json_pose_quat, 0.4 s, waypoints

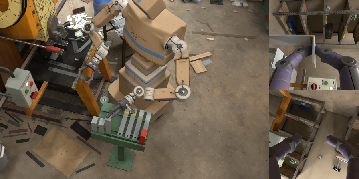R 532 -117 106, 90 13 -41, -28 90 -33, 42, tips 0 -30 146, 0 29 146. L 649 296 261, 99 -3 -12, 12 1 99, 0, tips 0 7 145, 0 -6 146. Base. Camera 1111 885 1655, -42 -37 -83, -71 70 5
{"right": {"position": [0.532, -0.117, 0.106], "rotation": [0.537, -0.214, 0.813, -0.063], "gripper": 0.042, "thumb": [0.000, -0.030, 0.146], "index": [0.000, 0.029, 0.146]}, "left": {"position": [0.649, 0.296, 0.261], "rotation": [0.479, 0.534, 0.525, 0.458], "gripper": 0.000, "thumb": [0.000, 0.007, 0.145], "index": [0.000, -0.006, 0.146]}, "base": [0.000, 0.000, 0.000]}

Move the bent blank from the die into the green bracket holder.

{"right": {"thumb": [0.000, -0.030, 0.145]}, "left": {"position": [0.650, 0.294, 0.225], "rotation": [0.483, 0.538, 0.521, 0.454], "thumb": [0.000, -0.019, 0.128], "index": [0.000, 0.033, 0.117]}}
